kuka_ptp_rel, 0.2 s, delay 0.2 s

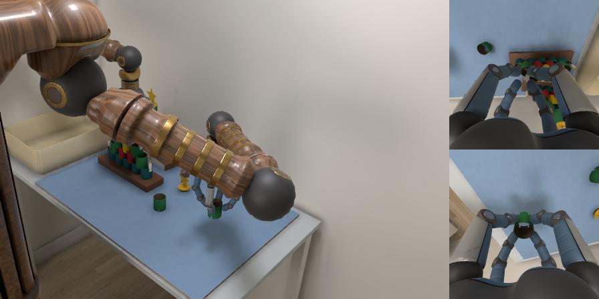R joints 71 70 -110 124 62 -85 36, 508 -295 163, 0 0 -100, 93 37 0, 42, tips 0 -31 178, 30 0 178, 0 30 178, -31 0 178. L joints 44 82 -104 124 74 -84 36, 527 124 247, 1 2 -100, -69 73 1, 25, tips 0 23 179, 22 0 178, 0 -22 179, -22 0 178. Torso joints 449. Base. Camera -380 -985 1021, 69 52 -50, 63 -77 7

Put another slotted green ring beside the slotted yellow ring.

R: PTP_REL {A1 -5.84, A2 -0.16, A3 3.00, A4 -0.16, A5 2.02, A6 -2.18, A7 2.99}
R: GRIP(27.1)
L: PTP_REL {A1 -0.53, A2 -2.30, A3 -3.76, A4 4.01, A5 -4.60, A6 -0.38, A7 5.50}
L: GRIP(37.8)
L: SET_thumb({thumb_x 0.0, thumb_y 3.2, thumb_z 0.0})
L: SET_index({index_x 2.7, index_y 0.0, index_z 0.0})
L: SET_middle({middle_x 0.0, middle_y -2.4, middle_z 0.0})
L: SET_ring({ring_x -2.4, ring_y 0.0, ring_z 0.0})
